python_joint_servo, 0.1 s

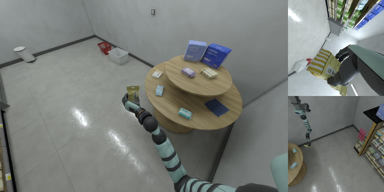R joints 60 -3 126 -10 -42 -78, 281 -462 393, 0 -98 -20, 100 0 0, 55, tips 15 10 125, 24 82 126, 5 79 126, -13 76 122, -34 74 109. Torso joints 358. Base. Head -90 52. Camera 200 -75 917, 0 -62 -79, -100 0 0
arm.servo_j([1.044, -0.049, 2.191, -0.169, -0.725, -1.359])
arm.gripper.move(0.055)
arm.move_thumb(0.015, 0.010, 0.125)
arm.move_index(0.024, 0.082, 0.126)
arm.move_middle(0.005, 0.079, 0.126)
arm.move_ring(-0.013, 0.076, 0.122)
arm.move_little(-0.034, 0.074, 0.109)
torso.move(0.358)
base.move(0.000, 0.000, 0.000)
head.move(-1.569, 0.907)

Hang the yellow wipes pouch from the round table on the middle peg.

arm.servo_j([1.047, -0.049, 2.192, -0.175, -0.725, -1.356])
arm.gripper.move(0.040)
arm.move_thumb(0.015, 0.016, 0.125)
arm.move_index(0.024, 0.080, 0.126)
arm.move_middle(0.005, 0.078, 0.125)
arm.move_ring(-0.013, 0.074, 0.122)
arm.move_little(-0.033, 0.074, 0.109)
base.move(0.046, 0.041, 0.061)
head.move(-1.568, 0.907)
